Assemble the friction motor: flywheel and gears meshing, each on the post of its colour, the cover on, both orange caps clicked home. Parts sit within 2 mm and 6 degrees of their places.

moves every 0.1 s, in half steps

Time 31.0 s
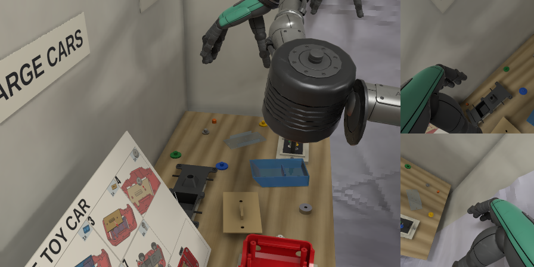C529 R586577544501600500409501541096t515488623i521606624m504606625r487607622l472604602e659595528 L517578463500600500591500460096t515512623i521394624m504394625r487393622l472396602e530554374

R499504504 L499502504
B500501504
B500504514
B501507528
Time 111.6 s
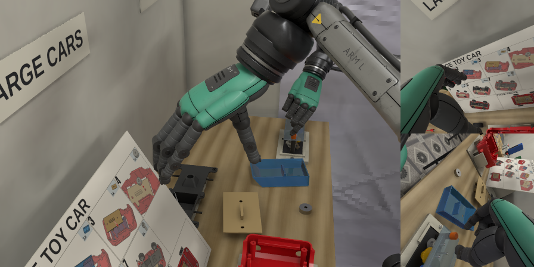C529 R557639504462593506479497402018t515524624i515570626m506543574r490541566l478539559e649603490 L501578371500600500599500516096t515512623i521394624m504394625r487393622l472396602e562554302

R480476519494522497500
R477492521492534497500
R471498526492538497500e492502503
R466498533492540497500
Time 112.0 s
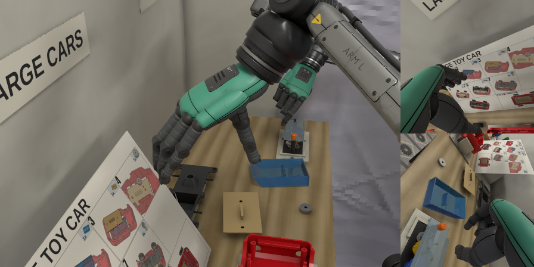C529 R552636509466594508459493409018t515524624i515570626m506543574r490541566l479539559e647603491 L501578371500600500599500516096t515512623i521394624m504394625r487393622l472396602e562554302

R464498535491538495500
R462500535493538495500
R462498535494538497500
R462498535494540497500
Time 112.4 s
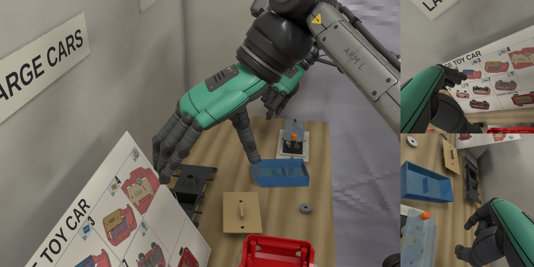C529 R544636516472595511436491424018t515524624i515570626m506543574r490541566l479539559e643603494 L501578372500600500599500516096t515512623i521394624m504394625r487393622l472396602e562554302

R462498535492538497500
R462498535492538497500
R464498535492538497500
R462498535494538497500
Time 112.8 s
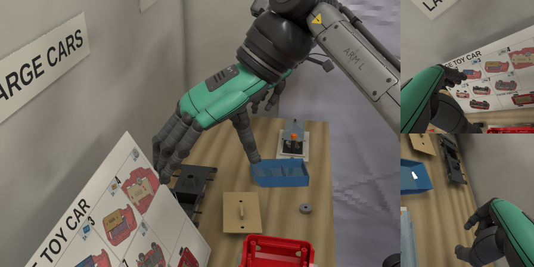C529 R537636524478597512418488444018t515524624i515570626m506543574r490541566l479539559e638603496 L501578371500600500599500516096t515512623i521394624m504394625r487393622l472396602e562554302

R462498535494538497500
R462498535494538497500e478488519
R462498535492538497500
R464500535492538497500
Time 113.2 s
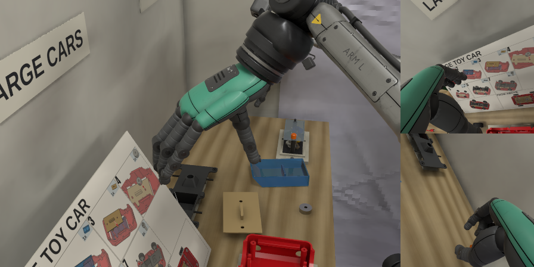C529 R530636531484598512406489469018t515524624i515570626m506543574r490541566l479539559e633601500 L501578371500600500599500516096t515512623i521394624m504394625r487393622l472396602e562554302

R464498535494540497500
R466498535493540495500
R466500531492538497500
R470502530492538497500
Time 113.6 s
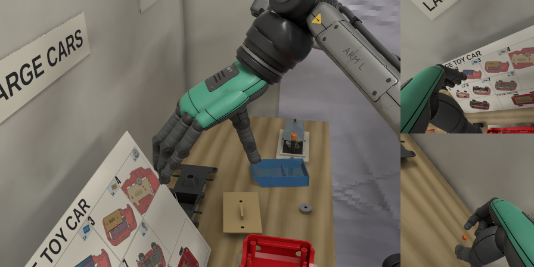C529 R523636538490599510400491497018t515524624i515570626m506543574r490541566l479539559e627599503 L501578371500600500599500516096t515512623i521394624m504394625r487393622l472396602e562554302

R471502528494538497500
R473500526493538495500
R475502523492538497500
R477504523492538497500
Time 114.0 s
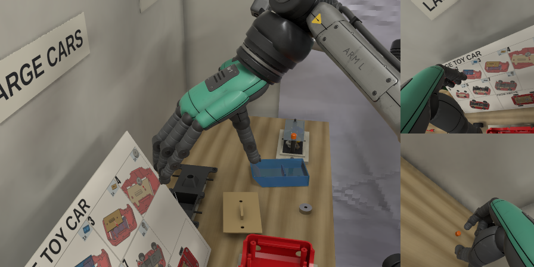C529 R517636544496600506403494524018t515524624i515570626m506543574r490541566l479539559e621598506 L501578371500600500599500516096t515512623i521394624m504394625r487393622l472396602e562554302

R479506521492538497500
R477508521493538495500
R473512526493534495500
R466526533496526497500
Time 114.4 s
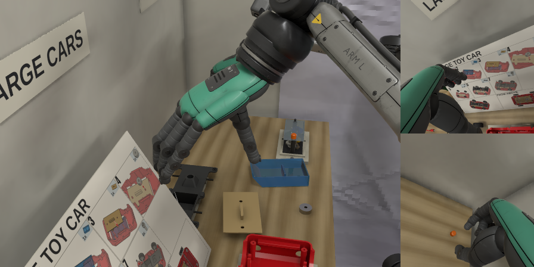C529 R512638548500600501412499548018t515524624i515570626m506543574r490541566l479539559e613595508 L501578371500600500599500516096t515512623i521394624m504394625r487393622l472396602e562554302

R459550540e447478509
R466564535e452486504
R483564520500500502500e471500498
R495554505
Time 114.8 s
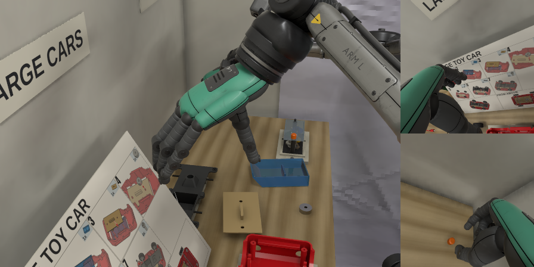C529 R506650555501600500415501553018t515524624i515570626m506543574r490541566l479539559e604592509 L501578372500600500599500516096t515512623i521394624m504394625r487393622l472396602e562554302

R500536500
R502518498
R500508498
hold
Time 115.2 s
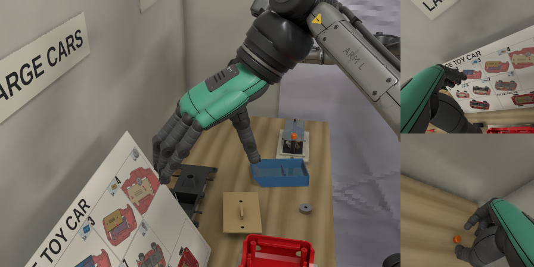C529 R506655555500600500415500553018t515524624i515570626m506543574r490541566l479539559e603594508 L501578371500600500599500516096t515512623i521394624m504394625r487393622l472396602e562554302

hold
hold
R502512500t500505500i501492500
R502526498
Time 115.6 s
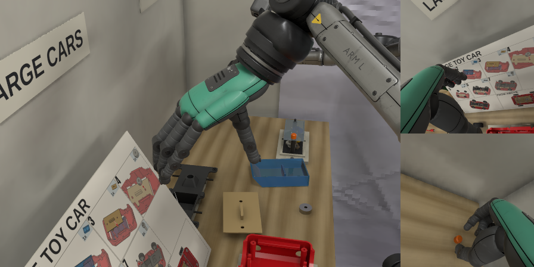C529 R506657554500600500415500553013t516526624i515566626m506543574r490541566l479539559e603594508 L501578371500600500599500516096t515512623i521394624m504394625r487393622l472396602e562554302

R502526498t499505500i500492499
R500514500t499505500i500492499
hold
Rt500505500i501495500
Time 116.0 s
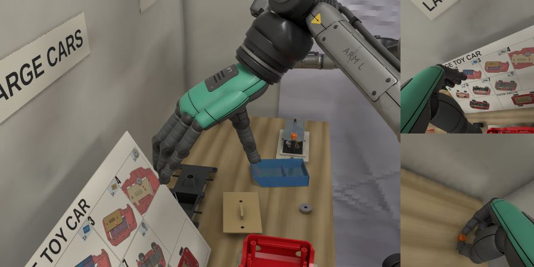C529 R506659554500600500415500553005t515531625i516558626m506543574r490541566l479539559e602596507 L501578371500600500599500516096t515512623i521394624m504394625r487393622l472396602e562554302

Rt500501500i500499500
Rt501505498i501495498m500500499r500500499l500500499
Rt501507497i501493497m500500497r500500497l500500497
Rt501507498
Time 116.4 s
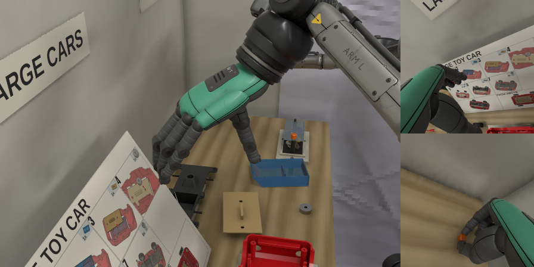C529 R506659554500600500415500553003t515532624i516557625m506544572r490541564l479539558e603596507 L501578371500600500599500516096t515512623i521394624m504394625r487393622l472396602e562554302

Rt501508498i501493498m500500497r500500497
Rm500500497r500500497l501501498
R500490500m500500497l501501498
R500476500m500500497r500500497l501501498
